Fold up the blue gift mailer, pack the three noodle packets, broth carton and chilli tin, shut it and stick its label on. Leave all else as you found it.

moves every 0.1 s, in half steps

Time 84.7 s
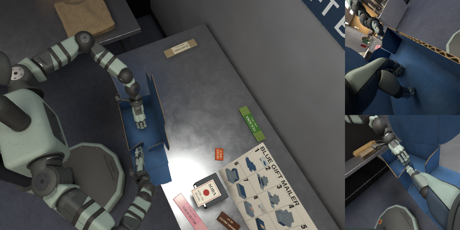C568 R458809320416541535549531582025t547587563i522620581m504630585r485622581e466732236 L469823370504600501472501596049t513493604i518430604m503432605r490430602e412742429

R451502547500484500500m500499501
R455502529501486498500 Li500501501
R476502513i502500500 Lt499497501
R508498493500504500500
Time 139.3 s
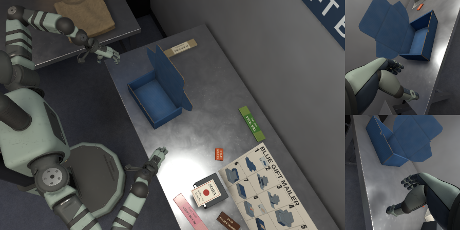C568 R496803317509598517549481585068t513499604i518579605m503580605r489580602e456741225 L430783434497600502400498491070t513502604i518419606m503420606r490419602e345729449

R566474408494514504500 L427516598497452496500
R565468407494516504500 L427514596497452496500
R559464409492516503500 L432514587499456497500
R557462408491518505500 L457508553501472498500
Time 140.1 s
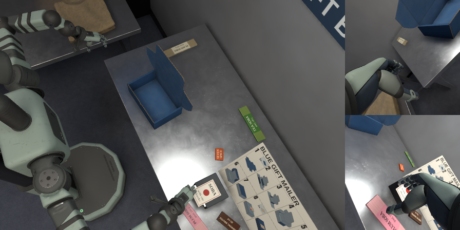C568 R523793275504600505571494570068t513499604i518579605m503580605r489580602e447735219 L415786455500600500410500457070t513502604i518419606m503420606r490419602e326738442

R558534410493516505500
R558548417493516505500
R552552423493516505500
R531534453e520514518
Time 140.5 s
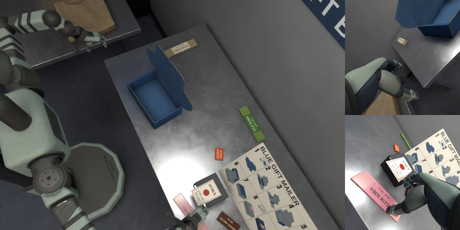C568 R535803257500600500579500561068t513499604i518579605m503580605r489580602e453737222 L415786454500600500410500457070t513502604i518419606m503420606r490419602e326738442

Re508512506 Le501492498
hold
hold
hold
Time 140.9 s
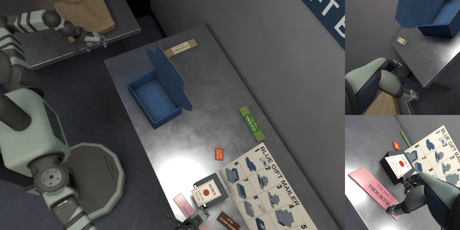C568 R535804257500600500579500561068t513499604i518579605m503580605r489580602e454738223 L414786454500600500410500457070t513502604i518419606m503420606r490419602e326737442

hold
hold
L501498498
hold
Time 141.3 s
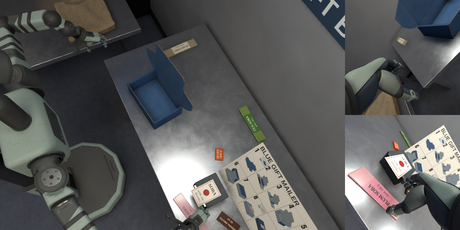C568 R535804257500600500579500561068t513499604i518579605m503580605r489580602e454738223 L415786454500600500410500457070t513502604i518419606m503420606r490419602e326737442

hold
hold
R498522499t500498500i500502500m500502500r500501500
R498546499
R496556498t500499500
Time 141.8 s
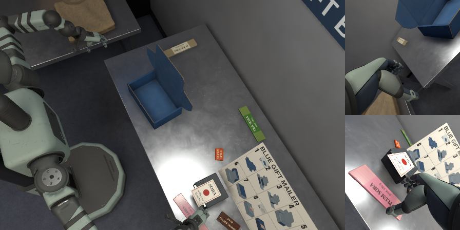C568 R535809257500600500579500561071t513498604i518581605m503581605r489581603e454740224 L415786454500600500410500457070t513502604i518419606m503420606r490419602e327737442

R497552496
R498544499
R498536499
R496530500
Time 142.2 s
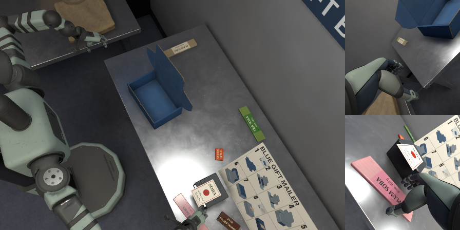C568 R536819256500600500579500561071t513498604i518581605m503581605r489581603e456742225 L415786454500600500410500457070t513502604i518419606m503420606r490419602e327737442

R497528501
R498516499
R496508498
hold
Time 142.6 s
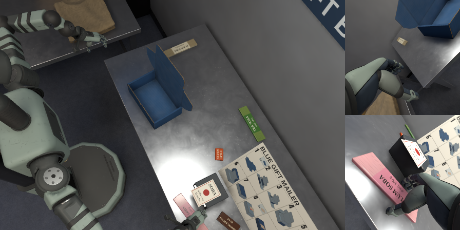C568 R536822256501600500579499561071t513498604i518581605m504581604r489581603e456744226 L415786454500600500410500457070t513502604i518419606m503420606r490419602e327737442

hold
Rt500502500i500498500m500497501r500499500
R496504498t500506500i500494500m500494501r500496500
Rt500509500i500491500m500491501r500493500
Rt500511500i500489500m500488501r500490500
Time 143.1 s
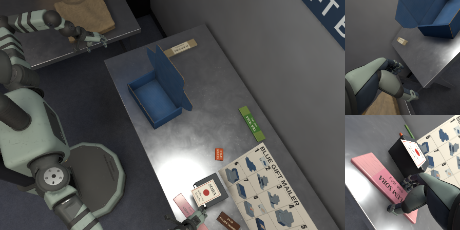C568 R536822257501600500579499561059t513504604i518574605m503577605r489576603e456744226 L415786454500600500410500457070t513502604i518419606m503420606r490419602e327737442

Rt500512500i500489500m500488500r500489500
R494504495t500511500i500490500m500488500r500489500
R494502495t500498500i500495500m500493500r500495500
Rt500500499i500499500m500501500r500499500
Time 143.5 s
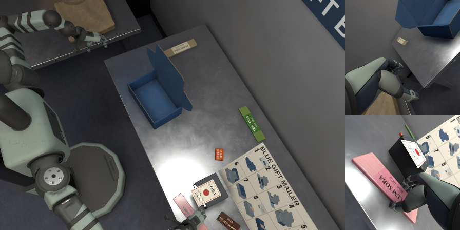C568 R536822257501600500579499561046t513508605i518567605m503567605r489567603e456743226 L415786454500600500410500457070t513502604i518419606m503420606r490419602e327737442

Rt500509499i500497500m500501500r500499499
Rt501519497i500493499m500499499r500497499
Rt501522497i500490499m500496500
Ri500489499m500495499
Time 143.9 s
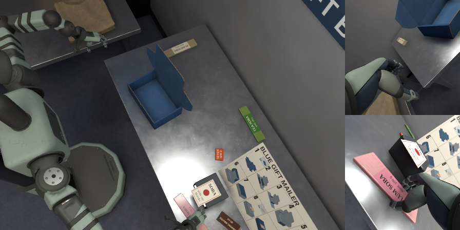C568 R536822256501600500579499561043t513512604i518568605m503568605r489568602e456743226 L415786454500600500410500457070t513502604i518419606m503420606r490419602e327737442

Rt500520496i499487498m500493499
hold
Rt500520496
R496498498499502502500
R496478498
R496454498
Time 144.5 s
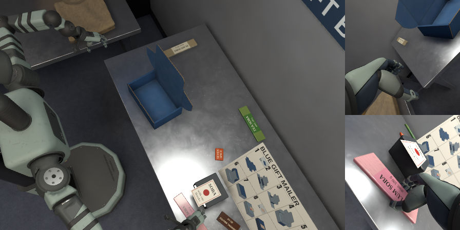C568 R535820256500600500579500561043t513512604i517567605m503567605r489567602e456743225 L415786454500600500410500457070t513502604i518419606m503420606r490419602e327737442

R489434499
R481422502
R476416504
R474422503
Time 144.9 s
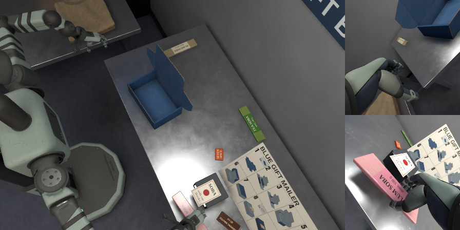C568 R532805257500600500580500561043t513512604i517567605m503567605r489567602e451737221 L415786454500600500410500457070t513502604i518419606m503420606r490419602e326737442

R483452503
R493484501
Rt499520496
hold
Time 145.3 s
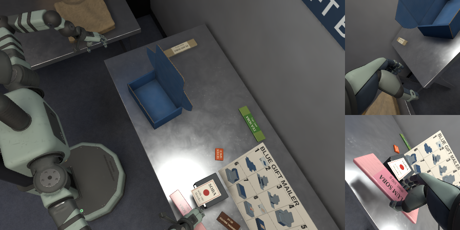C568 R530799257500600500579500561043t513512604i517567605m503567605r489567602e449736219 L415786454500600500410500457070t513502604i518419606m503420606r490419602e327737442

R497496507
R482488547
R468480589
R463478611
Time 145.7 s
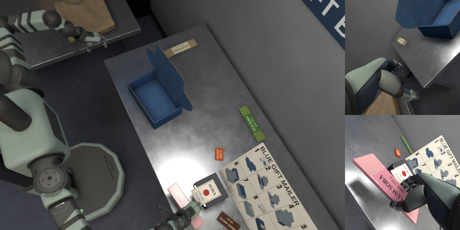C568 R527797267500600500579500561043t513512604i517567605m503567605r489567602e449736220 L415786454500600500410500457070t513502604i518419606m503420606r490419602e327737442

R464480613501502498500
R464484612
R464486612e545508539 Le503500499
R466488612500502500500e553512552
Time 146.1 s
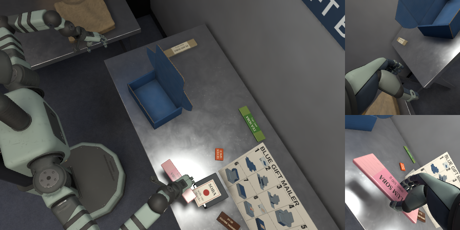C568 R519793293500600500580500560043t513512604i517567605m503567605r489567602e457736226 L415786454500600500410500457070t513502604i518419606m503420606r490419602e327737442

R469492611
R471494612
R470496614
R468496613501502498500
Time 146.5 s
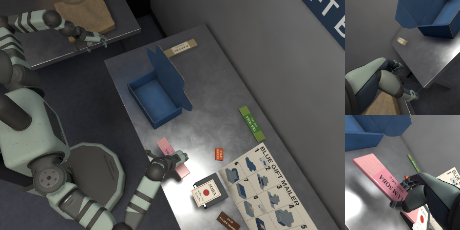C568 R513793318499600500581500559043t513512604i517567605m503567605r489567602e469738240 L415786454500600500410500457070t513502604i518419606m503420606r490419602e326737442

R468496613e551506597
R468498613e544502607
R468498613500502500500e539478614
R468494613e529460620
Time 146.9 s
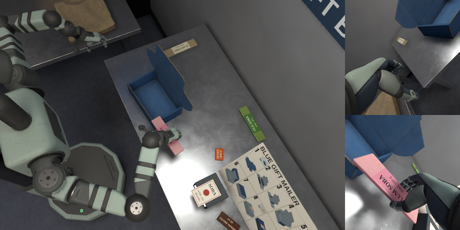C568 R506792343500600500582500558043t513512604i517567605m503567605r489567602e479736264 L415786454500600500410500457070t513502604i518419606m503420606r490419602e326737442

R467494611e515460618
R466496612502502501500e504470622
R467496611t498520496i501488498 L499498497
R469496611501502498500
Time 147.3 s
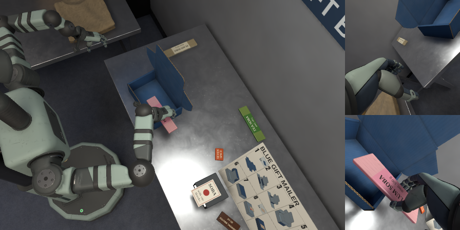C568 R499792369499600500582501557043t512512604i517567605m503567605r489567602e480729290 L415786455500600500410500457070t513502604i518419606m503420606r490419602e326737442

R470498610
R470500610e463504611
R473508602500502500500e454514605
R482536565
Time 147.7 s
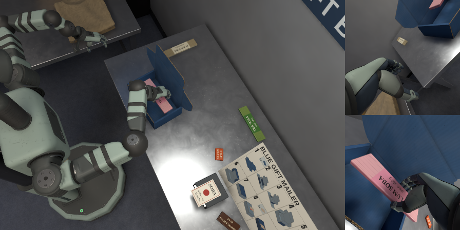C568 R493793393500600499583501555043t511512604i518567605m503567605r489568602e473730315 L415786455500600500410500457070t513502604i518419606m503420606r490419602e326737442

R494566526t501521496i499489499
R503584504
R506582496
R502576496
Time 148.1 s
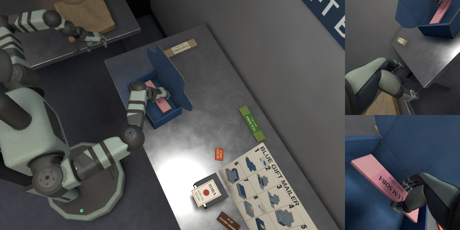C568 R493809397500600499583500555043t511512604i518567605m503567605r489568602e470738319 L415786454500600500410500457070t513502604i518419606m503420606r490419602e327737442

R498564499
R498550499
R499536497t502521496
R500518496502500501500
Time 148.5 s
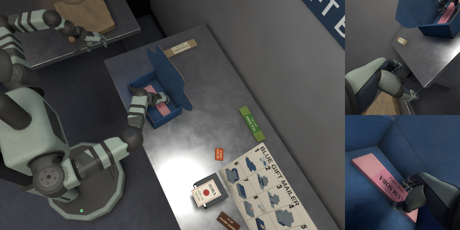C568 R493821398500600500583500555043t511512604i517566605m503567605r489568602e469745321 L415786455500600500410500457070t513502604i518419606m503420606r490419602e326737442

hold
hold
hold
R501498498500500500500
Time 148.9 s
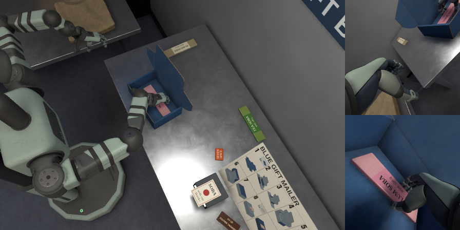C568 R493821397500600501583499555043t512511604i517566605m503567605r489568602e469745320 L415786455500600500410500457070t513502604i518419606m503420606r490419602e327737442

hold
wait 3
R497500496t501514498i500492499m500496499r500498500
Rt500503500i500498500m500499500r500499500
Rt500499500i500501500m500501500r500501500
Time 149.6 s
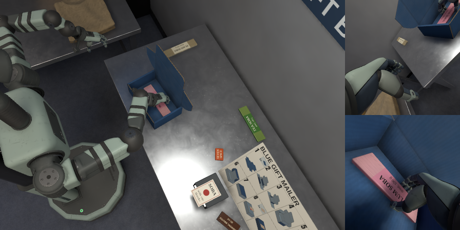C568 R494821398500600501583499555044t512511604i518567605m503568605r489568602e469745320 L415786455500600500410500457070t513502604i518419606m503420606r490419602e326737442

R499500497
Rt500499500i500501500m500501500r500502500
Ri500502500m500501500
Rt500497500i500505500m500504500r500504500
Rt500493500i500509500m500509500r500507500
Rt501494500i500510500m500510500r500505500
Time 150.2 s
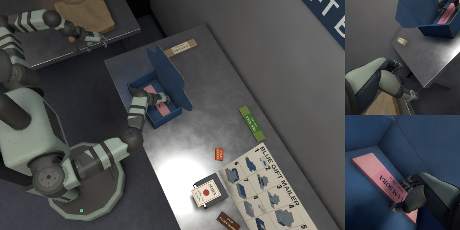C568 R493821398500600501583499555053t512506604i518571605m503572605r489572602e469745320 L415786455500600500410500457070t513502604i518419606m503420606r490419602e326737442

Rt501497500i500508500m500509500
R499488497i500502500
R498454495i500498500
R496422494i500497500m500498500
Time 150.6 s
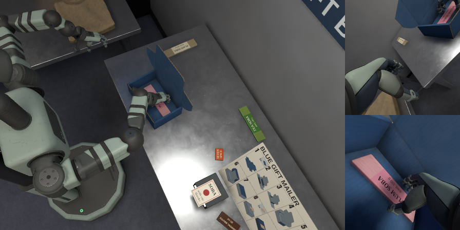C568 R493817397500600501583499555063t513503604i518578605m503580605r489575602e470742320 L415786455500600500410500457070t513502604i518419606m503420606r490419602e326737442

R495408493m500495500
R495412487
R505426467497496501500i500499500e516462470
R515448441497494501500e528478442
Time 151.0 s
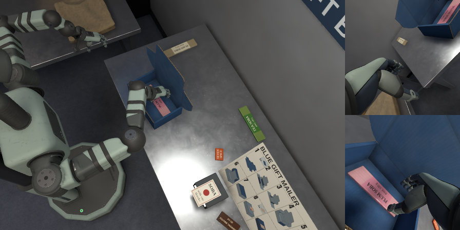C568 R493799394500600500583500556060t513503604i518576605m503576605r489575602e473732315 L415786455500600500410500457070t513502604i518419606m503420606r490419602e326737442

R526470413500492500500
R533484394500488500500
R533492389500486500500
R530492390499484502500
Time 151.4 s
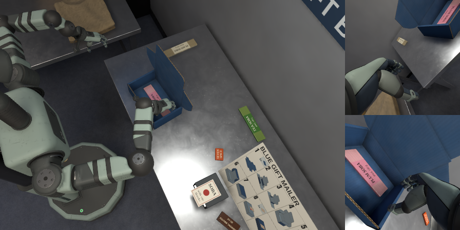C568 R500795373501600500578500563059t513503604i518575605m503575605r489575602e480729292 L415786454500600500410500457070t513502604i518419606m503420606r490419602e326737442

R529492392499482502500e507506379
R532494391499480502500
R532496391499476502500
R531496389500474500500
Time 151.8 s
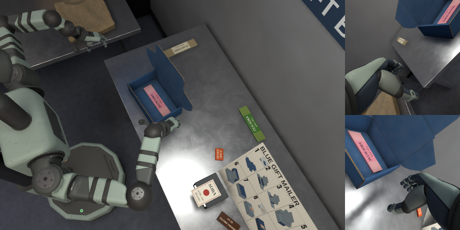C568 R507793349500600499567500575059t513503604i518575605m503575605r489575602e479729265 L415786455500600500410500457070t513502604i518419606m503420606r490419602e326737442

R530498390502474501500
R531498389501476503500
R530496390499480502500e463512420
R530494390500482500500
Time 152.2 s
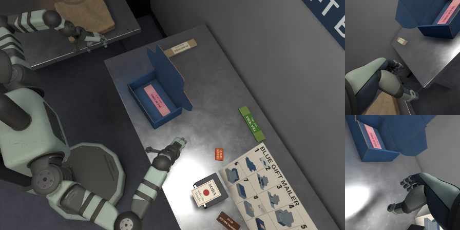C568 R514793325500600500552500585059t513503604i518575605m503575605r489575602e471731244 L415786454500600500410500457070t513502604i518419606m503420606r490419602e326737442

R530496390500482500500
R530494390499484502500
R531494393499484502500
R531496393500486500500
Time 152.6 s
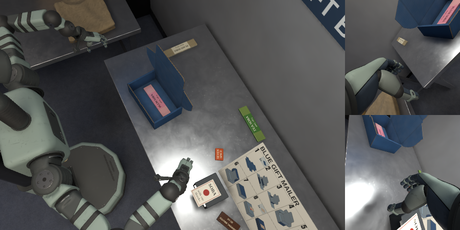C568 R521792301500600500541500591059t513503604i518575605m503575605r489575602e464731233 L415786454500600500410500457070t513502604i518419606m503420606r490419602e326736442

R532496391500486500500
R528494405499488502500
R514496447498492499500
R502498486498498499500
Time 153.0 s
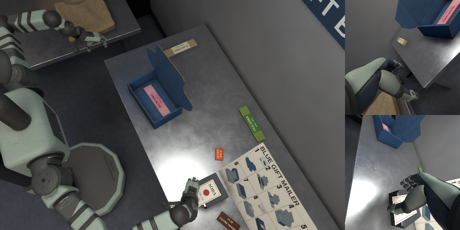C568 R527791282500600500533500594059t513503604i518575605m503575605r489575602e461730231 L415786454500600500410500457070t513502604i518419606m503420606r490419602e326736442

hold
hold
hold
hold
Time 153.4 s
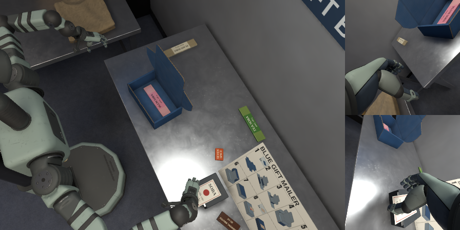C568 R527791282500600500533500594059t513503604i518575605m503575605r489575602e462730231 L415786454500600500410500457070t513502604i518419606m503420606r490419602e326736442

B501498504
B503494513
B506489525
B510485537
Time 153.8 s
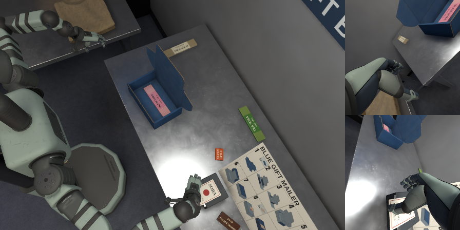C568 R530790287500600500529500596059t513503604i518575605m503575605r489575602e467730233 L412786455500600500412500453070t513502604i518419606m503420606r490419602e324736439

R502502496 B513480546
B515476555
B518473564
B520471570
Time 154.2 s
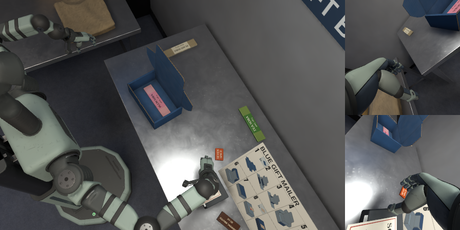C568 R544791308500600500513500599059t513503604i518575605m503575605r489575602e491730245 L400786454500600500421500439070t513502604i518419606m503420606r490419602e316736424

B520469574
B521468575
B521468576
B521469576
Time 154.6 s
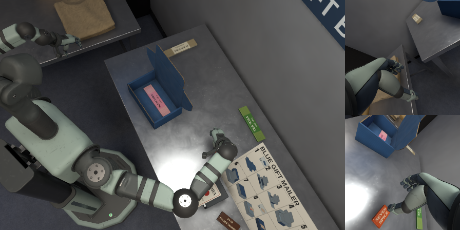C568 R558791341500600500490500600059t513503604i518575605m503575605r489575602e520730267 L383786450500600500437500423070t513502604i518419606m503420606r490419602e308736401

B520471572
B519472567
B516475559
B514478550
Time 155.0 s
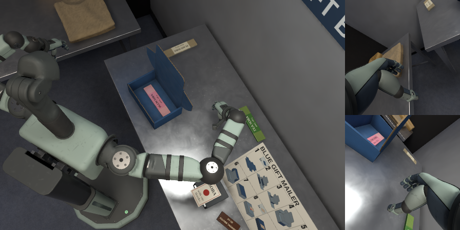C568 R563791372500600500470500595059t513503604i518575605m503575605r489575602e541730292 L370786443500600500454500411070t513502604i518419606m503420606r490419602e306736380

B511482542
B508487531
B505492519
hold
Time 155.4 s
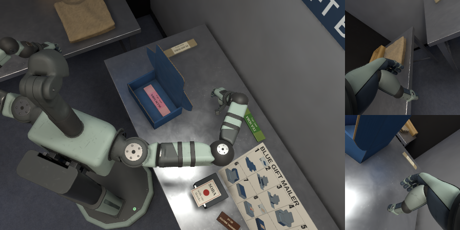C568 R563791388500600500461500592059t513503604i518575605m503575605r489575602e549730306 L364786439500600500463500407070t513502604i518419606m503420606r490419602e306736370

hold
hold
hold
hold
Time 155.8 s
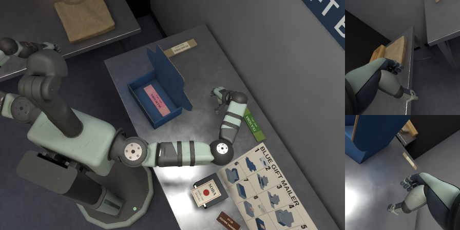C568 R562791388500600500461500592059t513503604i518575605m503575605r489575602e549730306 L363786439500600500463500407070t513502604i518419606m503420606r490419602e306736370

hold
R540508486500534500500t500497500i500504500m500503500r501504500
R579518474501570498500t500494500i500506500m500506500r501507500
R593522467501580498500r500506500
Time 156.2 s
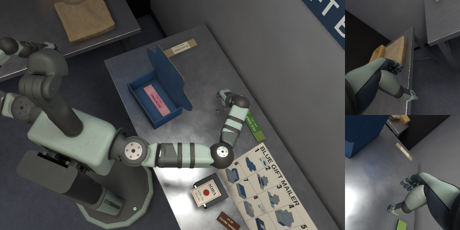C568 R571793385500600499485501599065t513501604i518578606m503578605r490578602e549731301 L363786439500600500463500407070t513502604i518419606m503420606r490419602e306736370

R594520470501582498500
R593522472501582498500
R593522473501580498500
R593522472501582498500
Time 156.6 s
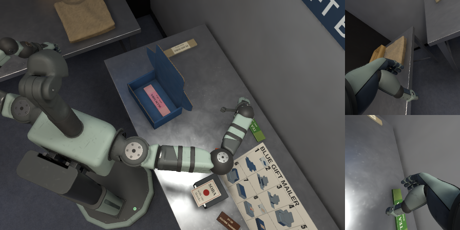C568 R592798379499600500545500589071t513497604i518581605m503581605r489581602e549733299 L363786439500600500463500407070t513502604i518419606m503420606r490419602e306736370

R592520469499582497500
R594520470499582497500
R586520473499576497500
R552512485499546497500e498512546
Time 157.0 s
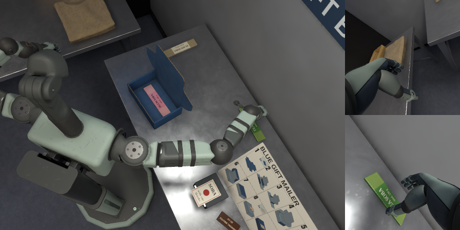C568 R612803373499600500588501548071t513497604i518581605m503581605r489581602e549734309 L364786439500600500463500407070t513502604i518419606m503420606r490419602e306736370

R516502494501516498500
hold
hold
hold
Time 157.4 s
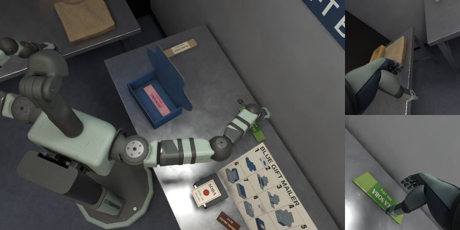C568 R614803372500600501591500541071t513497604i518581605m503581605r489581602e549735311 L363786439500600500463500407070t513502604i518419606m503420606r490419602e306736370

hold
R497500501
R497500501
hold
